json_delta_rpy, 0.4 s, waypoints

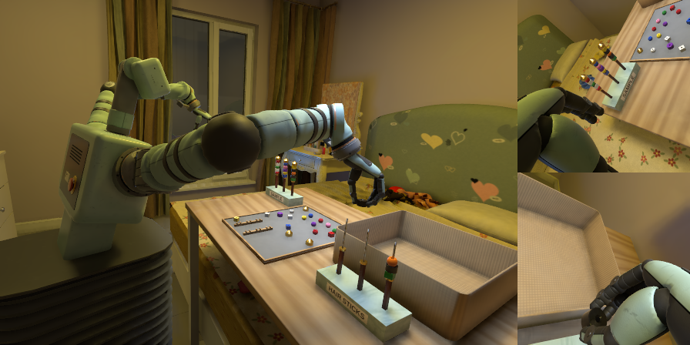R 458 -575 1007, -1 1 -100, 52 -85 -1, 16, tips 12 23 105, 18 51 105, 3 51 105. L 530 240 1078, 0 0 -100, -77 64 0, 81, tips 13 10 103, 18 -89 104, 3 -90 105. Base. Camera -140 -858 1209, 66 71 -23, 74 -67 5

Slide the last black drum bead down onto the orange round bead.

{"right": {"position": {"x": -67.4, "y": -111.0, "z": 3.6}, "rotation": {"roll": -0.2, "pitch": 0.1, "yaw": -0.1}, "grip": 0.01, "thumb": {"thumb_x": 1.6, "thumb_y": 11.5, "thumb_z": -2.9}, "index": {"index_x": -1.2, "index_y": -7.0, "index_z": -1.7}, "middle": {"middle_x": 0.2, "middle_y": -2.8, "middle_z": -1.2}}, "left": {"position": {"x": 0.0, "y": -0.1, "z": 0.1}, "rotation": {"roll": 0.1, "pitch": 0.0, "yaw": 0.0}}, "base": {"forward": 0.1, "left": 0.0, "turn_left": 0.0}}
